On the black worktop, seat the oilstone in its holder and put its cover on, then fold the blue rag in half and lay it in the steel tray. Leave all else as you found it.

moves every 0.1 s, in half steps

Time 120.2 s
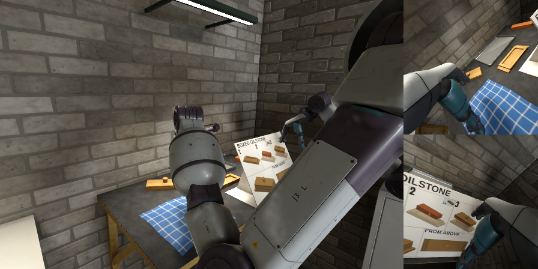C512 R617568516500600501464499593119t521486652i530630654m506630655e699584437 L484578441500600501537501407119t521513652i530370654m506370654e518580321

hold
R499486504 L508496512t500497501i500503501m500504500
R496466510 L517488532t500493501i500507501m500507500
R489440525 L535476557t500490501i500510501m500510500
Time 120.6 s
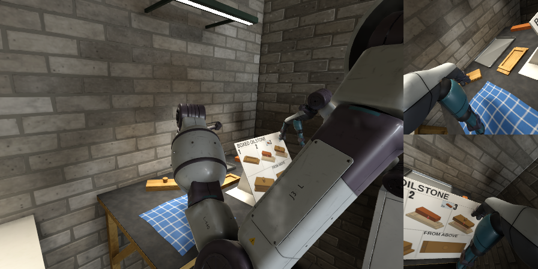C512 R617563518500600501464499593119t521486652i530630654m506630655e697582439 L487576445500600501537501407113t522509653i530376655m506375654e517580324

R478422540 L551468581t500489500i500510500m500511500
R472408553 L566462594500502500500t500490500i500510500m500511500
R468404563 L574458595500506500500t500489500i500510500m500511500
R468402566 L576458586500520500500t500498500i500499500m500501500e500490599
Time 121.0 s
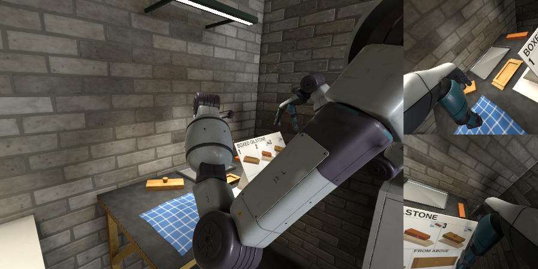C512 R611544529500600500464500593119t521486652i530630654m506630655e687572454 L501568464500600500533500406086t522496653i530389655m506389654e516579344

R468400566 L574458574500542500500t500487500i500506500m500503500
R472402561 L572462567501558499500t500498500i500501500m500502500
R481406555 L567464563501562499500t500496500m500505500
R491422543 L570462565501550499500i500503500m500505500
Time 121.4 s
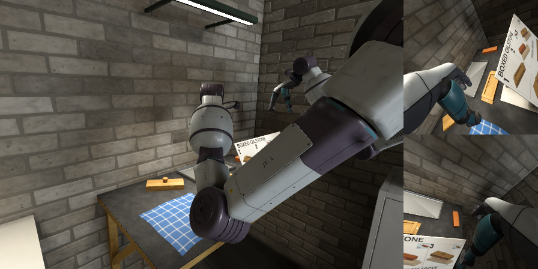C512 R606524541500600500464500593119t521486652i530630654m506630655e676555469 L516560478499600500495500400080t522491653i530390655m506391654e513574361

R499442528 L575460569501532499500t500489500i500506500m500503500
R505468515 L567464563501516499500t501475498i500515499m500506499
R506486505 L550474550t500502500i500499500m500501500
L527484527i500497500m500499500
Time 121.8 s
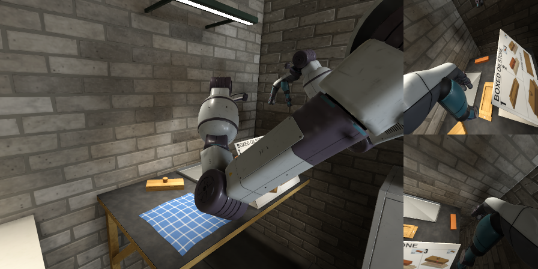C512 R607518545500600500464500593119t521486652i530630654m506630655e674549473 L529554491500600500484500401063t522480653i530398655m506395654e514569376

L508494509
Lm500499500
L499500499
hold
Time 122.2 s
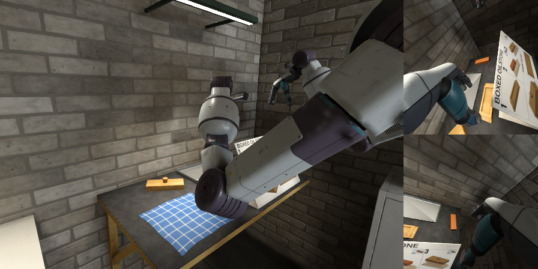C512 R606518544500600501464499593119t521486652i530630654m506630655e674549473 L529553491500600501485501401076t521490653i530394655m506394654e515569378

B504502500
B513506501
B526513502
B538519503
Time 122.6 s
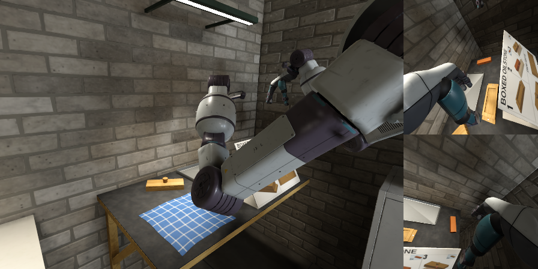C512 R601517548499600501463498593119t521486652i530630654m506630655e670549477 L524552495499600501485501401076t522491653i530394655m506394654e511569381

B548524504
B554527504
B557528504
B555527504
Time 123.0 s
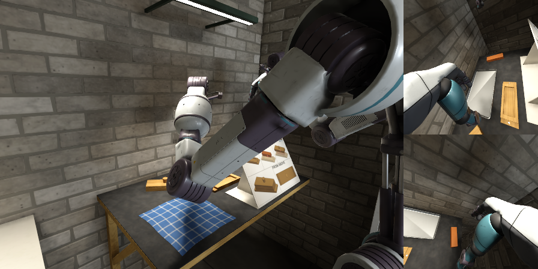C512 R578518566500600501462499593119t521486652i530630654m506630655e650549493 L501553512500600501486501401076t521491653i530394655m506394654e492569396

R503498497 B550524504
B542521503
B531515502
B518509501
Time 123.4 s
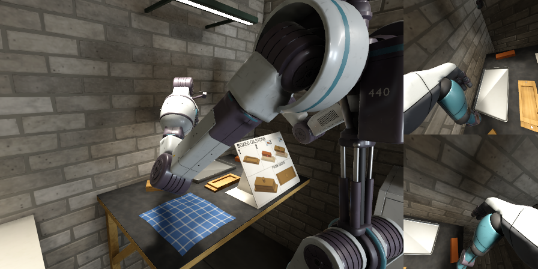C512 R562519578500600500462500592119t521486652i530630654m506630655e634549507 L486554523501600500487500401076t521491653i530394655m506394654e477569408

hold
hold
hold
hold
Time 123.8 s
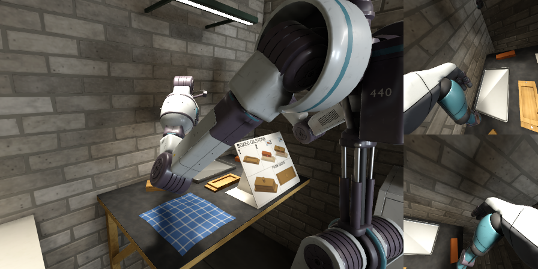C512 R564517577499600501462499592119t521486652i530630654m506630655e633549508 L488552522500600501487501401076t521491653i530394655m506394654e476569409

hold
hold
hold
hold
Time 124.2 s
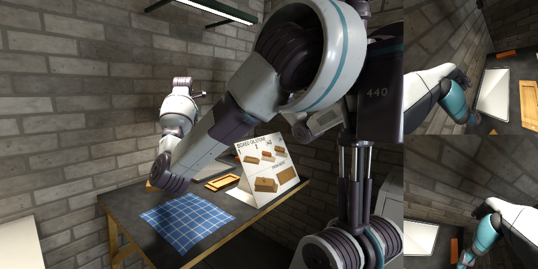C512 R562518578500600501461499592119t521486652i530630654m506630655e632549508 L486553523500600501487501401076t521491653i530394655m506394654e476569409

hold
hold
hold
L502502504
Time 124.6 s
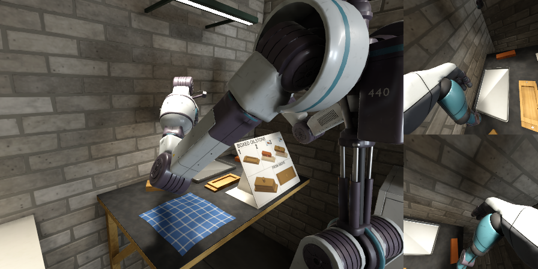C512 R563518578500600501462499592119t521486652i530630654m506630655e633549508 L487553523500600501487501401076t521491653i530394655m506394654e476569409

L512504514500504497500
L529512527500508497500e506496517
L548520542500512494500e509494525
L566528556500516492500e514492535
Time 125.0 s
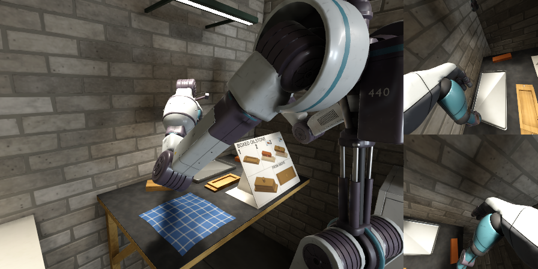C512 R563518578500600501462499592119t521486652i530630654m506630655e633549508 L494556529503600500480501402076t521491653i530394655m506394654e477568413

L583536569500520489500e520492546
L600542577500524489500e523488554
L619548584500526489500e528484561
L630550586498526487500e532478565
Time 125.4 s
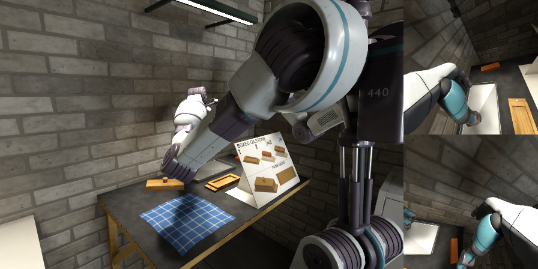C512 R562518578500600501462499592119t521486652i530630654m506630655e632549508 L517565546511599497463501407076t521491653i530394655m506394654e482565424

L643556584500526486500e536476570
L650562583500526486500e539472572
L651570575500524489500e544470574
R500498500 L647568571500522492500e545462575
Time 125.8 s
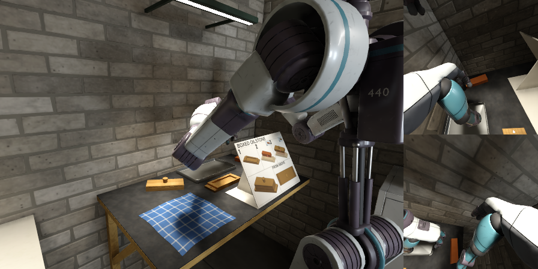C512 R563518578500600501462499592119t521486652i530630654m506630655e633549508 L548579562517598492447502415076t521491653i530394655m506394654e490559440

L638572563500520494500e546458573
L624574558498516496500e546456571
L607574553500512500500e548454566
L588570552503508503500e547452561
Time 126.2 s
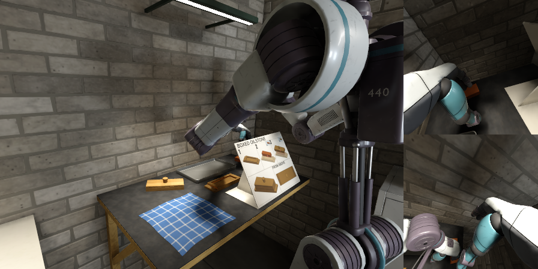C512 R563518578500600501462499592119t521486652i530630654m506630655e632549508 L573594574517598488438501422076t521491653i530394655m506394654e500549456

L565566550504504504500e546450556
L544560549506502508500e543452551
L526552549507500510500e540454545
L510542551509498511500e537456540
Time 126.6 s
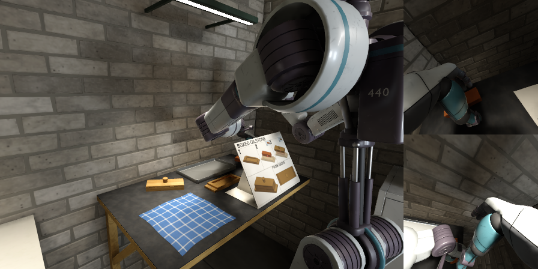C512 R563518578500600501462499592119t521486652i530630654m506630655e632549508 L581606584511599490437499423076t521491653i530394655m506394654e510538467

L495530550510498512500e532458533
L489522544512498511500e529464527
L484512540510498510500e525468520
L483506533509496508500e520474516
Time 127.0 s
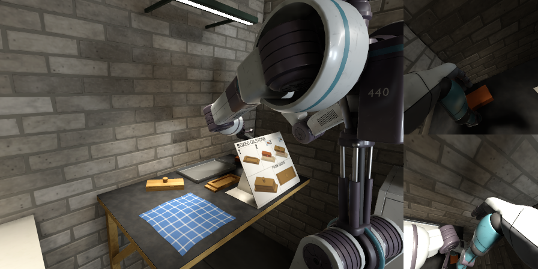C512 R563518578500600501462499592119t521486652i530630654m506630655e632549508 L579610593503600497438500422076t521491653i530394655m506394654e517530473

L487504526507498507500e513482512
L491502516506498505500e506488508
L495500509
hold
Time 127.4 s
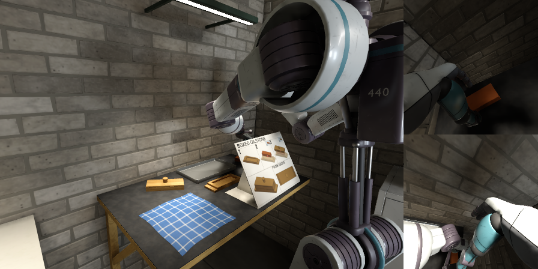C512 R563518578500600501462499592119t521486652i530630654m506630655e632549508 L577610597500600500439500421076t521491653i530394655m506394654e519527475

hold
hold
L501500501
L503510503
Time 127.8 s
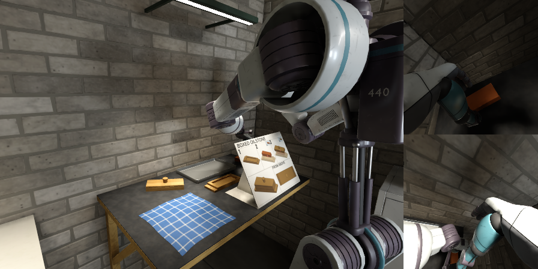C512 R563518578500600501462499592119t521486652i530630654m506630655e632549508 L577611597500600500439500421076t521491653i530394655m506394654e519528475

L504522501
L504532501
L503532503500502500500
L503530503
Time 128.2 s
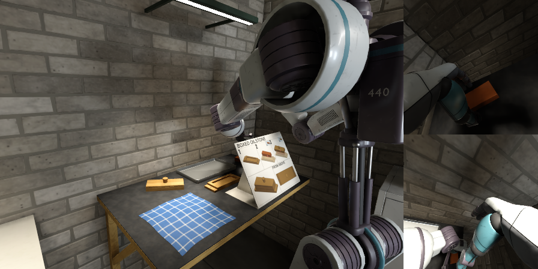C512 R563518578500600501462499592119t521486652i530630654m506630655e632549508 L578617597501600500438500421076t521491653i530394655m506394654e525530475

L504526501
L501514501
L501504501
hold
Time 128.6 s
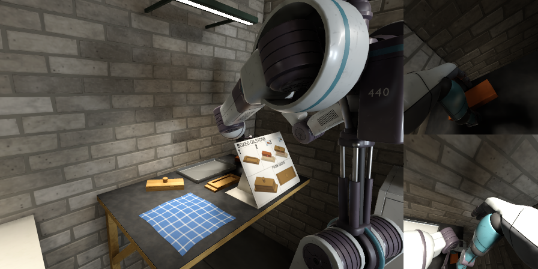C512 R563518578500600501462499592119t521486652i530630654m506630655e632549508 L578620597500600500438500421076t521491653i530394655m506394654e528532475

hold
Lt500498500i500501500m500502500
Lt500495500i500504500m500505500
Lt500491500i500508500m500508500
Lt500489500i500510500m500510500
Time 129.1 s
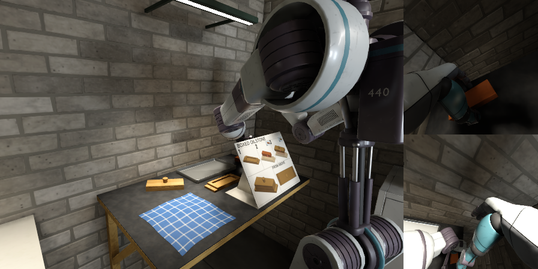C512 R563518578500600501462499592119t521486652i530630654m506630655e633549508 L578620597500600500438500421065t522485653i530400655m506400654e528532475

Lt500489500i500511500m500511500
Lt500490500i500511500m500511500
Lt500491500i500506500m500505500
Lt500502500i500501500m499500500
Lt501489498i500509498m500504499
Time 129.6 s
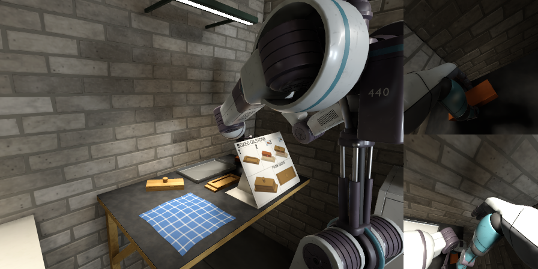C512 R563518578500600501462499592119t521486652i530630654m506630655e632549508 L578620597500600500438500421048t522477654i530408655m506408655e528532475

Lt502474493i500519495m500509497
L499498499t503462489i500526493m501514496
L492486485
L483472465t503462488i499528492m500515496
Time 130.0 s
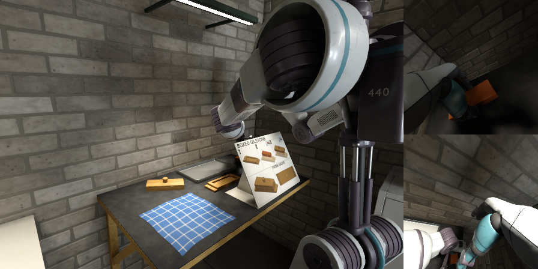C512 R563518578500600500462499592119t521486652i530630654m506630655e632549508 L578619595500600500438500421044t521474653i530411655m506410654e525532475

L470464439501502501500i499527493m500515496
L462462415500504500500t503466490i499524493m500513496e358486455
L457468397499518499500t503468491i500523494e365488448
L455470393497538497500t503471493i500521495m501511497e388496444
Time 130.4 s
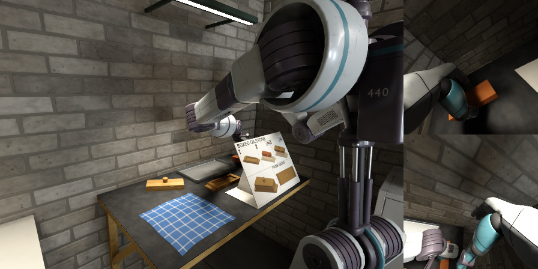C512 R562518578500600501461499592119t521486652i530630654m506630655e632549508 L569612577499600501431500427033t522468652i530416654m506413653e498530466

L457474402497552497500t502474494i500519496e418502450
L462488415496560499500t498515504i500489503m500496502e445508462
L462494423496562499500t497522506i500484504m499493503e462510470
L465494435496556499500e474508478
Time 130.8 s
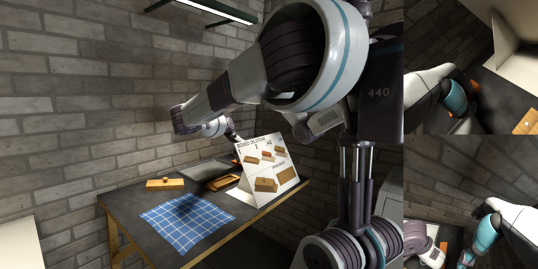C512 R563518578500600500462500592119t521486652i530630654m506630655e633549508 L561609560500600501408500461030t521466652i530416654m506415654e483531457

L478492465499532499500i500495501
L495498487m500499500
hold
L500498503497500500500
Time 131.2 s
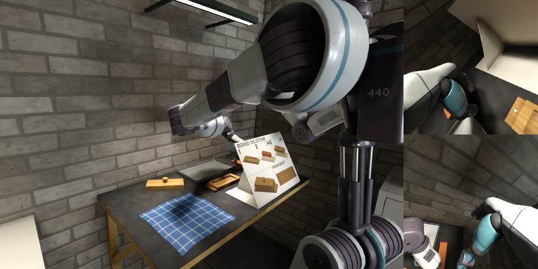C512 R563518578500600501462499592119t521486652i530630654m506630655e632549508 L560608557500600501405500470036t521470653i530414654m506413654e482532455

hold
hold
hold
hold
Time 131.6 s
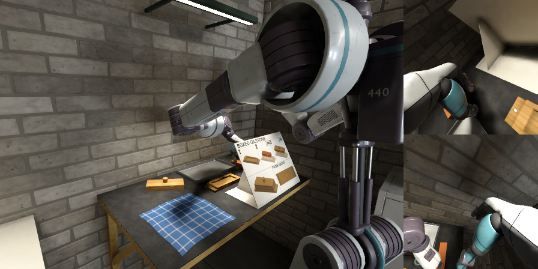C512 R563518578500600501462499592119t521486652i530630654m506630655e632549508 L559608557500600500405500469036t521470653i530414654m506413654e482531455

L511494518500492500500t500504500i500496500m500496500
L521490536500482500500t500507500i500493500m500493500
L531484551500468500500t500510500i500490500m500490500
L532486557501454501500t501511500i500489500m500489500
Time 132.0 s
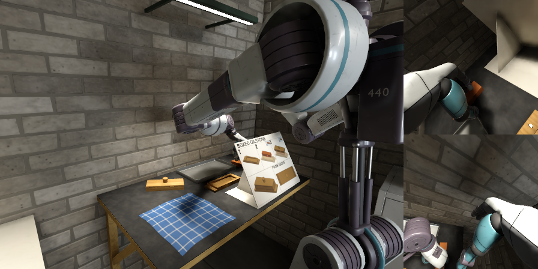C512 R563518578500600501462499592119t521486652i530630654m506630655e632549508 L564606565500600499411500454052t521478653i530405655m506405654e485530459

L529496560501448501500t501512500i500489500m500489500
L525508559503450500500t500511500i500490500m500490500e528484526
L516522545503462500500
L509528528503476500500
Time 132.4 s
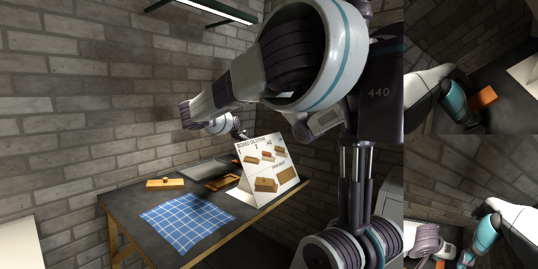C512 R563518578500600501462499592119t521486652i530630654m506630655e632549508 L568608576500600499430500429075t521490653i530394655m505394654e491527464

L503526511501488501500
hold
hold
hold
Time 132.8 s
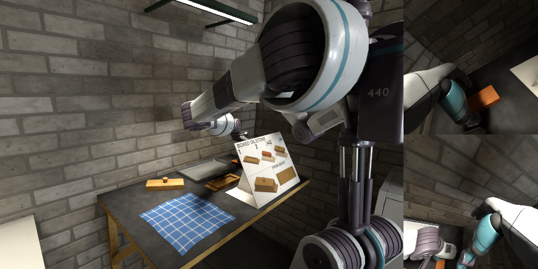C512 R563518578500600501462499592119t521486652i530630654m506630655e632549508 L569610577500600500432500427076t521490653i530394655m505394654e493528464

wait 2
L500500500
hold
L500502500
hold
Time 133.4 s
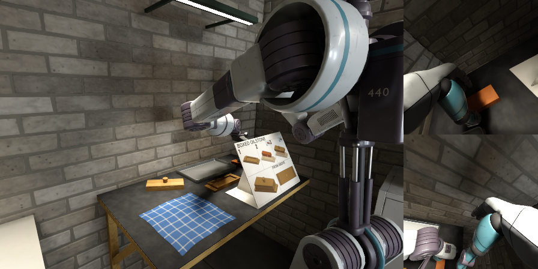C512 R563518578500600501462499592119t521486652i530630654m506630655e632549508 L569611576500600500432500427076t521490653i530394655m505394654e493529464

hold
hold
L500512500
L500524500
L501532501
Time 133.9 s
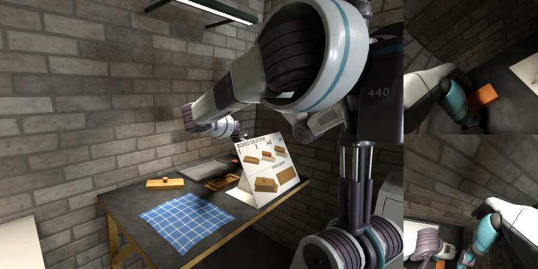C512 R563518578500600501462499592119t521486652i530630654m506630655e632549508 L569614576500600500432500427076t521490653i530394655m505394654e494530464

L502530504
L500530503501502499500
L500526500
L499516501
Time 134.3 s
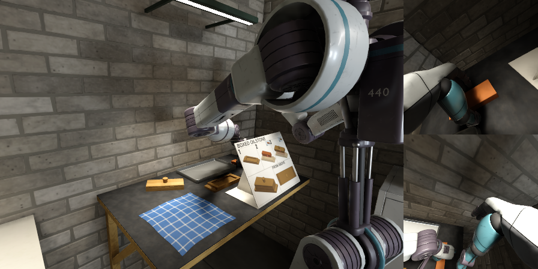C512 R563518578500600501462499592119t521486652i530630654m506630655e632549508 L569620577501600500431501427076t521490653i530394655m505394654e497534463

hold
hold
R500502500
Lt500496500i500502500m500502500
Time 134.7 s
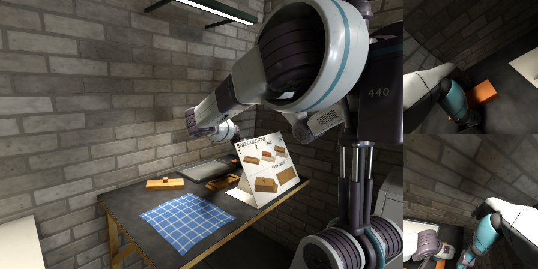C512 R563518578500600501462499592119t521486652i530630654m506630655e632549508 L569620577501600500431501427076t521490653i530394655m505394654e497534464

Lt500493500i500505500m500505500
Lt500490500i500509500m500508500
Lt500489500i500511500m500510500
Lt500489500i500511500m500511500
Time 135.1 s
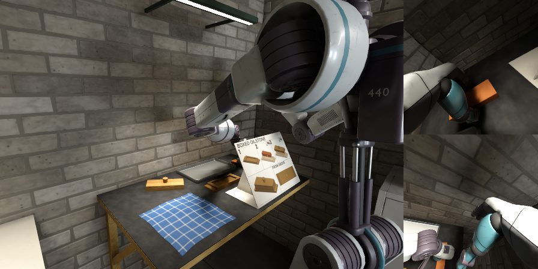C512 R563518578500600501462499592119t521486652i530630654m506630655e632549508 L569620577501600500431501427055t521479653i530404655m506403654e497534464

Lt500491500i500511500m500512500
Lt500502500i500505500m500505500
Lt500504500i500499500m500501500
Lt501487498i500508499m500503499
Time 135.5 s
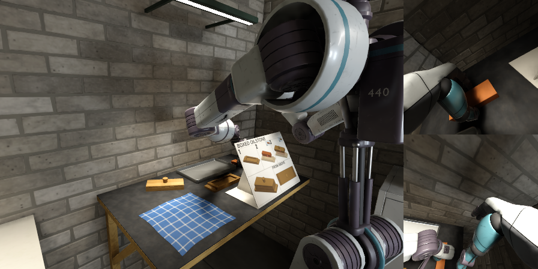C512 R563518578500600501462499592119t521486652i530630654m506630655e632549508 L569620577501600500431501427050t521479653i530409655m505409655e497534464

Lt503471493i500518495m501509497
Lt504460489i500526493m501513496
hold
L500496497t503461489i499527493m500515496
L491482486t503462489i499526493m500514496
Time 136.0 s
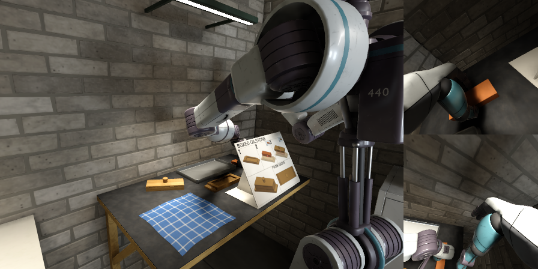C512 R563518578500600501462499592119t521486652i530630654m506630655e632549508 L569620577501600500432501427044t521475653i530411655m506411654e497534463

L479466472500502500500t503464489i499525493
L461454450500514500500t503468491i499521494m500511497e430474470
L451452427500530500500t503472493i499519495m500510497e421476459
L452462422499546499500t502475494i500517495m500509497e435490458
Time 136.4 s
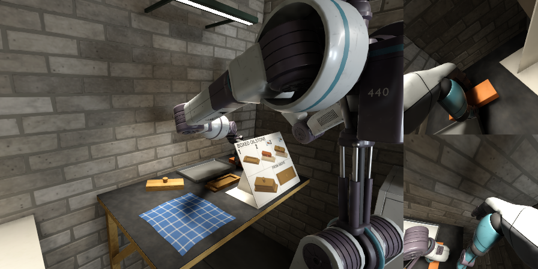C512 R563518578499600501461499592119t521486652i530630654m506630655e632549508 L562613567500600501424501435044t521475653i529411655m505411654e484530457

L461472428499556499500t502477495i500516496e458502469
L471482434496562499500t502478496i500515497m501508498e475504480
L474484437497562500500e483502486
L475484436497562500500t502477495e487498491
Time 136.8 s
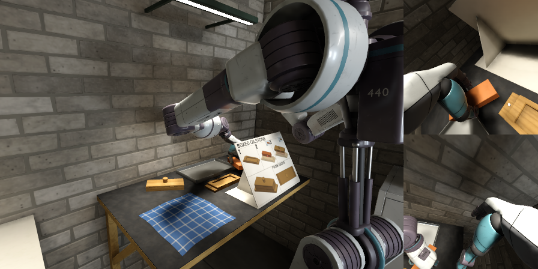C512 R563518578500600501462499592119t521486652i530630654m506630655e632549508 L554609553500600501404500471045t521476653i530412655m506411655e476531451

L474486432497562500500e490496493
L472486433496562499500e493494496
L472490433496562499500e493492499
L474494434497562500500e494490500
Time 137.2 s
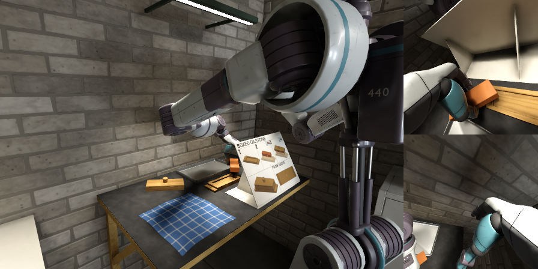C512 R562518578500600501461499592119t521486652i530630654m506630655e632549508 L548607539500600501401500515044t521476653i530411655m506411655e473530449

L472496436497562500500e494490500
L470496436497562500500e494488500
L465500435497560500500e491490497
L458508431497554500500e484492488
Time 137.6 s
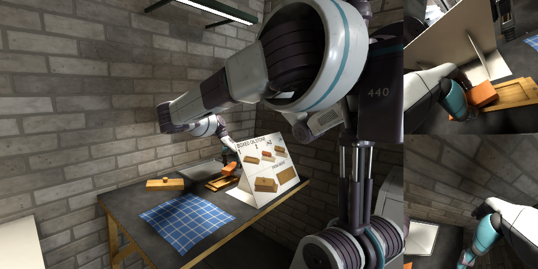C512 R563518578500600501462499592119t521486652i530630654m506630655e632549508 L542607525500600501417500556044t521476653i530411655m506411655e471528448

L451514430497546500500e475496480
L457524443497530500500e478502477
L470526464e487508482
L487516485e496504493
